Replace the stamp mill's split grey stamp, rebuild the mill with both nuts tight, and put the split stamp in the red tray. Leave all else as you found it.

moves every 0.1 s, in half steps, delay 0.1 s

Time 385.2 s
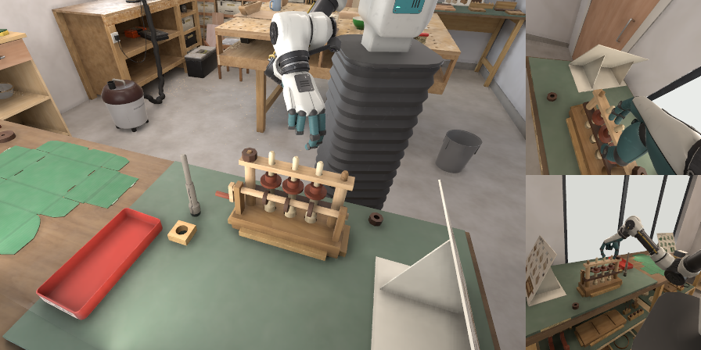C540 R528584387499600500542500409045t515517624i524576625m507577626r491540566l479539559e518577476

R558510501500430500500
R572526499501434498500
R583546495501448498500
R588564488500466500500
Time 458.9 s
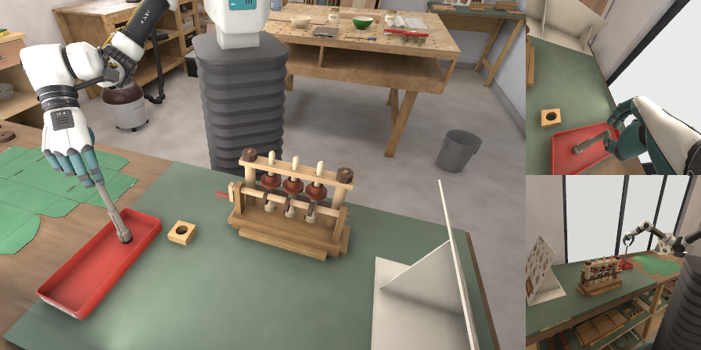C540 R415592361504600492543491410028t515526624i524569625m506569625r490540566l479539559e393571461

hold
Rt500499500
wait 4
R502496501
hold
hold
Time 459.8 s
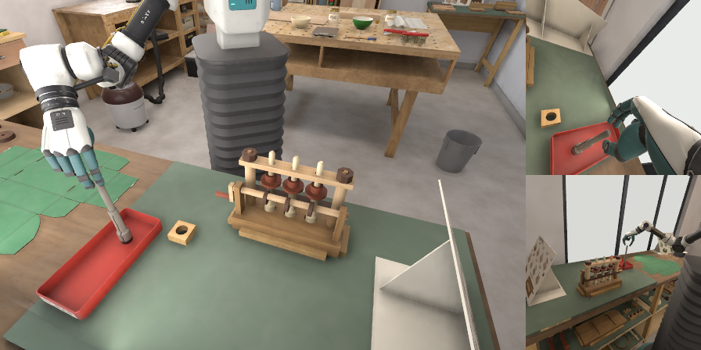C540 R415592360504600492543491410030t515524624i524569626m506569625r490540566l479539559e393571461

hold
R502514501
R500528500
R501536503
R501530503t500507500i500494500m500495500
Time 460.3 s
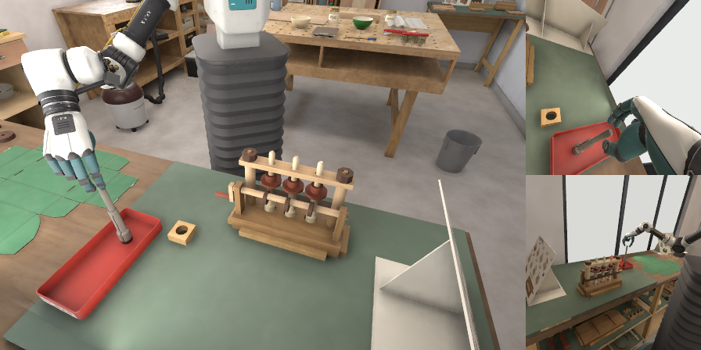C540 R415596360504600492543491410030t515524624i524569626m506569625r490540566l479539559e394573461

R501518503t500513500i500488500m500489500
Ri500488500m500489500
Rt501504499i500497499m500499500
Rt501508498i499496499m500497499r500500498l500500498
